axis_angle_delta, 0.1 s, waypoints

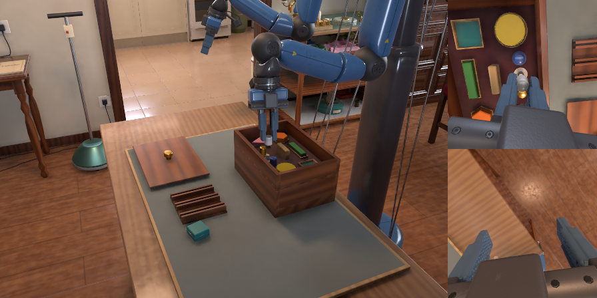R 471 -343 1022, 32 -11 -94, -31 -95 0, 94. L 427 309 954, 3 28 -96, 100 -10 0, 18. Base. Camera 726 1176 1436, -18 -85 -50, -98 21 -2

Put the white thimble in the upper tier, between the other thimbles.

right position: 0.0 0.0 0.0; rotation: 0.52 0.85 -0.09 0.2
left position: 0.0 0.0 -1.2; gripper: 1.3
base: 0.0 0.0 0.0
